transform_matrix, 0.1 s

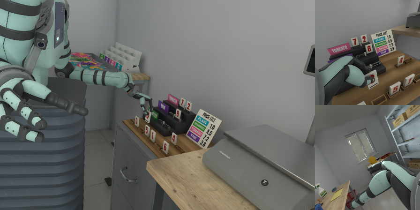R 171 -596 1139, 87 -43 -23, -40 -90 16, 81, tips 13 -10 103, 18 89 104, 3 90 105. L 449 226 815, 18 -52 -84, -94 -33 0, 2, tips 13 -32 104, 17 -47 105, 3 -46 105. Base. Camera 216 -908 1276, 22 92 -34, 97 -19 11
right matrix: 0.273 -0.400 0.875 0.171 0.046 -0.903 -0.427 -0.596 0.961 0.157 -0.229 1.139; gripper: 0.081; thumb: 0.013 -0.010 0.103; index: 0.018 0.089 0.104; middle: 0.003 0.090 0.105
left matrix: 0.278 -0.943 0.185 0.449 -0.788 -0.333 -0.517 0.226 0.549 -0.002 -0.836 0.815; gripper: 0.002; thumb: 0.013 -0.032 0.104; index: 0.017 -0.047 0.105; middle: 0.003 -0.046 0.105
base: 0.000 0.000 0.000

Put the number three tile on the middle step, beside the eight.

right matrix: 0.275 -0.400 0.874 0.172 0.046 -0.903 -0.427 -0.596 0.960 0.158 -0.230 1.139
left matrix: 0.278 -0.943 0.185 0.487 -0.788 -0.334 -0.517 0.241 0.549 -0.002 -0.836 0.835; gripper: 0.000; thumb: 0.014 -0.040 0.101; index: 0.017 -0.042 0.103; middle: 0.004 -0.042 0.103
